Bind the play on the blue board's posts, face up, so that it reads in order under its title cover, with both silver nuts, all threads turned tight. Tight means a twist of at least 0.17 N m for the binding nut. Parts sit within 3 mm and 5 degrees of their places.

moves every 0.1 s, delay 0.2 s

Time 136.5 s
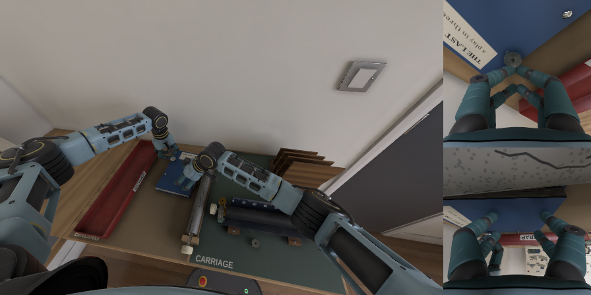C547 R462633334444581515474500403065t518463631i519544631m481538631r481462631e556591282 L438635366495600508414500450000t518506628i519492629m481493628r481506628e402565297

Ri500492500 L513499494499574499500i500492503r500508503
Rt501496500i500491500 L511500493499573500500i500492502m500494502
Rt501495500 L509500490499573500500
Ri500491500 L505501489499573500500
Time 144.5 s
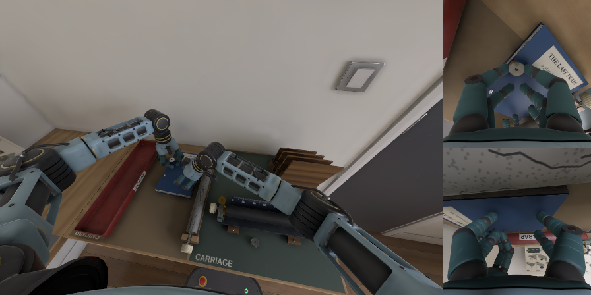C547 R462633335443581515474500403060t519462631i519538631m481538631r481462631e555591283 L446635355505600493586500550019t518517630i519482631m481491628r481509628e401569297

Lr500478486
Lm500522486
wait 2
Rt501498501i500497500 L501500500500501500500
L500500500500504500500
L499500500500513500500
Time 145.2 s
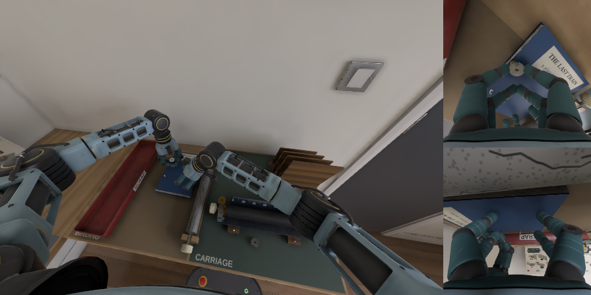C547 R462633335443581515474499403060t518462631i519538631m481538631r481462631e555591283 L446635355505600493586500550018t518516630i519483631m481495626r481505626e401569296

L497500499500524500500
Ri500498501 L496500499500534500500
L495500499500539500500
L495499500500540500500
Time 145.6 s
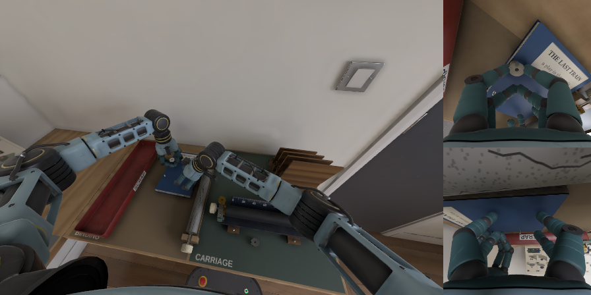C547 R462633335443581515474500403059t518462631i519538631m481538631r481462631e555591283 L445635355503600492592500538017t518516630i519482631m481495626r481505626e401569297

L495499501500540500500
L496499501500533500500e500494502
L498500501500520500500e499495500
hold
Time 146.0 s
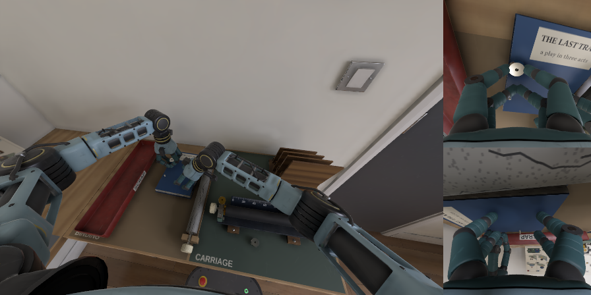C547 R462633335443581515474500403059t518462631i519538631m481538631r481462631e555591283 L443635354499600491600500492017t518516630i519482631m481495626r481505626e401569297

hold
hold
L499499501500512500500
L497499502500526500500
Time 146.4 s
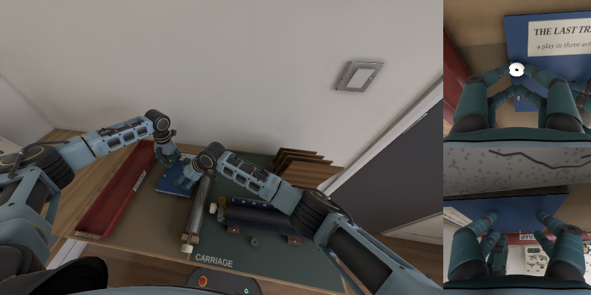C547 R462633335443581515474500403059t518462631i519538631m481538631r481462631e555591283 L442636354498600492597500474017t518516630i519483631m481495626r481505626e401568297

L495500504500545500500
L494500506500559499500
Rt501498500 L494500508500568499500
Ri500499500 L496500510500571499500e500494502
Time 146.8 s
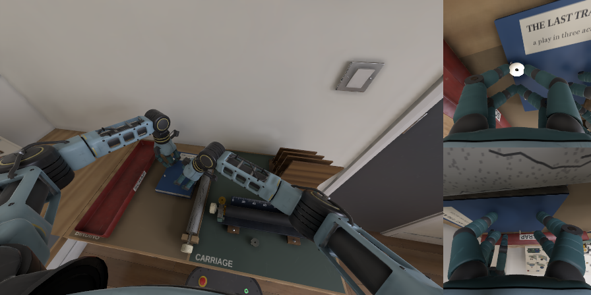C547 R462633335443581515474500403059t518462631i519538631m481538631r481462631e555591283 L441636355495600492587500450017t518516630i519483631m481495626r481505626e401568297

L498499511500572500500
L502499512500573500500t500477489i499537477
L506499512500573499500i499538477m500523486r500477486
L509499509500573499500t501486493i499534478m500524485r500476485
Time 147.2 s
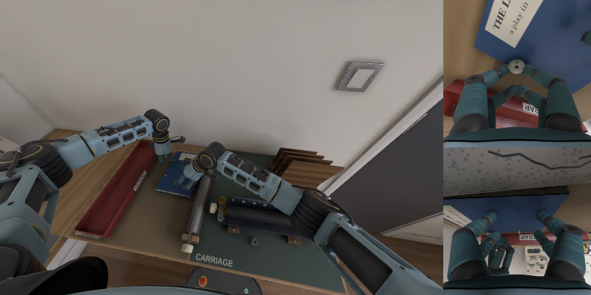C547 R462633335444581515474500403061t519461631i519538631m481538631r481462631e556591283 L438636358491600498522500402015t518514630i519483631m481495626r481505626e401566298

Rt501501501 L513498506500574499500t500491496i500524485m500523486r500477486
L514499504500572499500t500492497i500522487m500521487r500479487e501496502
Ri500499501 L515500501499562499500t500508506i500494504m500494504r500506504
Rt500502500 L514500499499548499500t500504503i500502500m500502500r500498500
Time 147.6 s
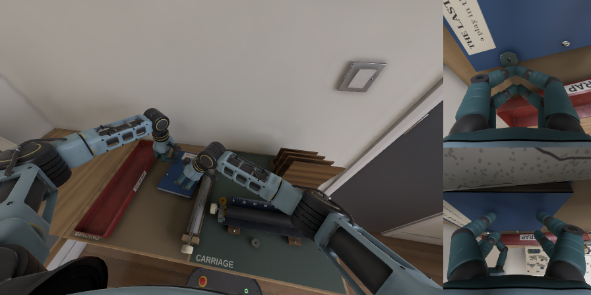C547 R462633335444581515474500403062t519460631i519538631m481538631r481462631e557591282 L439635362493600506440500420000t519503625i519495627m481495627r481505627e401565297

L512501498500529500500t500504504i500492504m500494504r500505504
Rt500501500i500499501m500499500r500501500 Lt500497499i500499501m500504499r500496499
Rt500505500i500494500m500493500r500507500 Lt500491496i500504498m500511495r500489495
Rt500506500i500492500m500491499r500509499 Lt500499500i500486506m500497501r500503501
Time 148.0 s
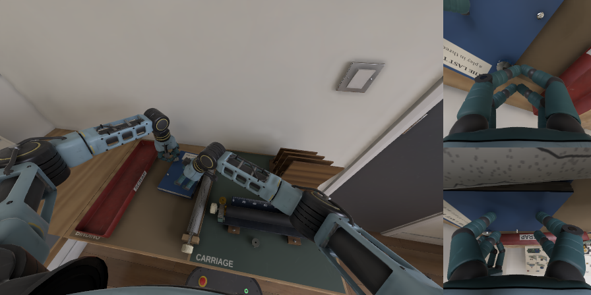C547 R462634335443581516474500403061t519459631i519537631m481538631r481462631e556591283 L442635363497600508404500471000t518512630i519500626m481493629r481507629e401565298

Rm500493499r500507499 Li500482507
R501500500500500500500t500506500i500494500m500497500r500503500 L501500500500500500500i500483507
Rt501506500 Li500481507
Li500479508
